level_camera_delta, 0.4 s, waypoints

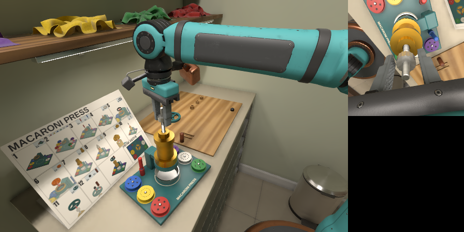R -46 289 455, 1 100 -1, -65 1 76, 38. Camera 559, -2 52 85, 100 4 0

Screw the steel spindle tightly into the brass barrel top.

R500500500500380501500
